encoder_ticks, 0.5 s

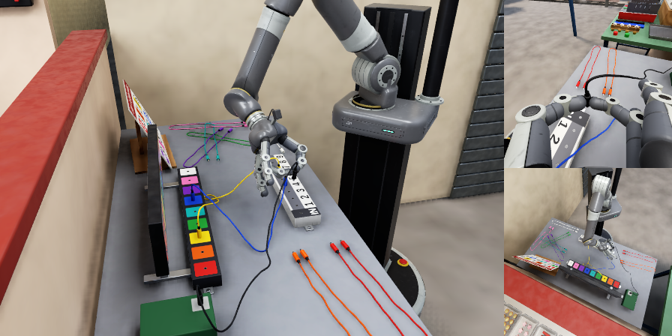R joints 38 34 -3 122 36 84 -87, 475 -70 977, 30 80 -51, 92 -39 -7, 4, tips 0 -15 159, 30 97 176, 0 12 160, -30 95 176. Torso joints 778. Base. Camera 1370 366 1535, -74 -47 -48, -53 85 -1
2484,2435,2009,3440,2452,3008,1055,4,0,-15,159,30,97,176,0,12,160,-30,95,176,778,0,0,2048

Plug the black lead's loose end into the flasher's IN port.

2545,2603,2035,3429,2493,3005,849,0,0,4,144,30,97,176,0,-16,139,-30,95,176,779,0,0,2048
